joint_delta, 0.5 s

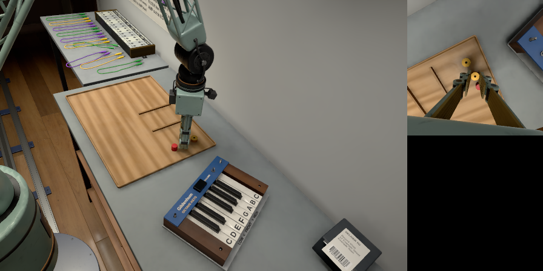R joints 9 31 125 1 24 -151, 625 -98 38, 0 0 -100, -63 -77 0, 25. Torso joints 25. Base. Camera 142 -604 732, 55 48 -69, 74 -66 13

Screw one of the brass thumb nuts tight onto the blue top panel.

R525428492497582502493 B500500500
